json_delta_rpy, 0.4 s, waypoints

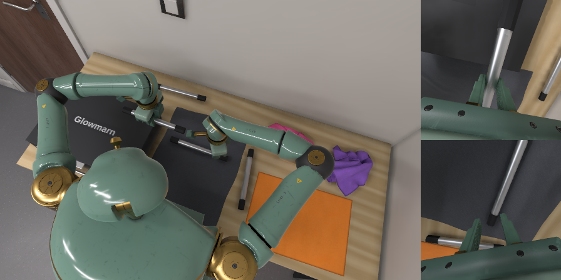R 437 -76 893, 1 1 -100, 85 53 1, 36. L 446 163 950, 0 0 -100, 100 -1 0, 21. Base. Camera 61 -181 1838, 39 13 -91, 36 -93 2

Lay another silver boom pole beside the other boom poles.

{"right": {"position": {"x": -12.3, "y": -55.7, "z": 9.0}, "rotation": {"roll": -0.5, "pitch": 0.3, "yaw": 27.0}}, "left": {"position": {"x": -25.9, "y": -105.3, "z": -8.6}, "rotation": {"roll": -0.4, "pitch": -0.3, "yaw": 0.0}, "grip": 0.10}, "base": {"forward": 0.0, "left": 0.1, "turn_left": 0.0}}
